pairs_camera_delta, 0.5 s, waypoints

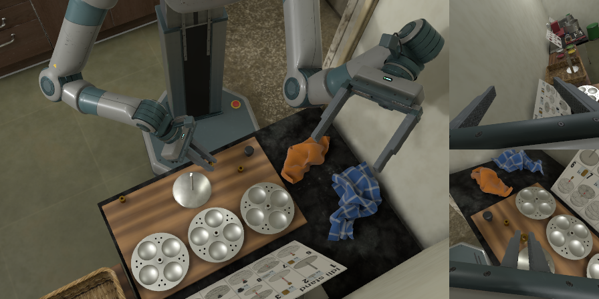R -43 43 1327, 59 51 63, -29 86 -43, 17. L 234 -1 851, -57 81 -9, -68 -41 60, 128. Camera 1355, 4 -43 -90

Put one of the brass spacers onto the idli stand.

R: position x=-55 y=+14 z=-52 rotation rx=-0.1 ry=+2.7 rz=+5.4 grip=-16 | L: position x=+0 y=+0 z=+0
